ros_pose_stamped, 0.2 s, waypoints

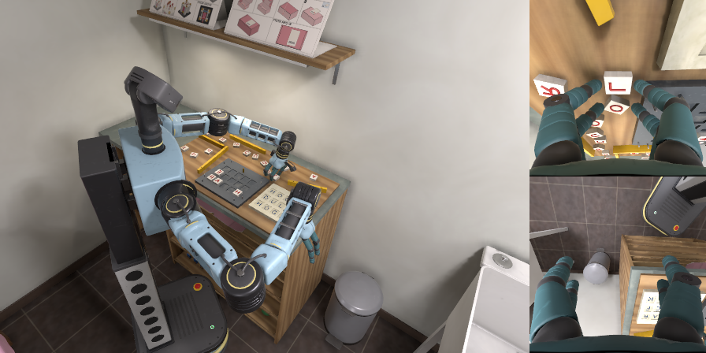R 392 -344 163, 0 0 -100, -50 86 0, 112, tips 19 -66 131, 19 66 131, -19 66 131, -19 -66 131. L 573 150 36, -12 26 -96, -92 -40 0, 40, tips 19 28 131, 19 -28 131, -19 -27 131, -19 28 131. Base. Camera -15 -844 967, 37 68 -64, 90 -44 5
right_pose: {position: {x: 0.3923, y: -0.3441, z: 0.1627}, orientation: {x: 0.260, y: -0.966, z: -0.002, w: 0.001}}
right_gripper: {position: 0.1117}
right_thumb: {thumb_x: 0.0186, thumb_y: -0.0660, thumb_z: 0.1311}
right_index: {index_x: 0.0186, index_y: 0.0659, index_z: 0.1311}
right_middle: {middle_x: -0.0186, middle_y: 0.0660, middle_z: 0.1311}
right_ring: {ring_x: -0.0186, ring_y: -0.0659, ring_z: 0.1311}
left_pose: {position: {x: 0.5728, y: 0.1501, z: 0.0357}, orientation: {x: -0.828, y: 0.541, z: 0.122, w: 0.080}}
left_gripper: {position: 0.0400}
left_thumb: {thumb_x: 0.0186, thumb_y: 0.0281, thumb_z: 0.1312}
left_index: {index_x: 0.0186, index_y: -0.0281, index_z: 0.1310}
left_middle: {middle_x: -0.0186, middle_y: -0.0274, middle_z: 0.1308}
left_ring: {ring_x: -0.0186, ring_y: 0.0278, ring_z: 0.1312}
base: {forward: 0.0000, left: 0.0000, turn_left: 0.000}

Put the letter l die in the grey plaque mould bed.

right_pose: {position: {x: 0.3921, y: -0.3438, z: 0.1629}, orientation: {x: 0.260, y: -0.966, z: -0.001, w: 0.001}}
right_thumb: {thumb_x: 0.0186, thumb_y: -0.0658, thumb_z: 0.1312}
right_index: {index_x: 0.0186, index_y: 0.0657, index_z: 0.1312}
right_middle: {middle_x: -0.0186, middle_y: 0.0657, middle_z: 0.1312}
right_ring: {ring_x: -0.0186, ring_y: -0.0657, ring_z: 0.1312}
left_pose: {position: {x: 0.5720, y: 0.1504, z: 0.0353}, orientation: {x: -0.828, y: 0.541, z: 0.121, w: 0.080}}
left_gripper: {position: 0.0404}
left_thumb: {thumb_x: 0.0189, thumb_y: 0.0281, thumb_z: 0.1314}
left_index: {index_x: 0.0186, index_y: -0.0280, index_z: 0.1311}
left_ring: {ring_x: -0.0186, ring_y: 0.0277, ring_z: 0.1310}
base: {forward: -0.0001, left: -0.0001, turn_left: 0.000}
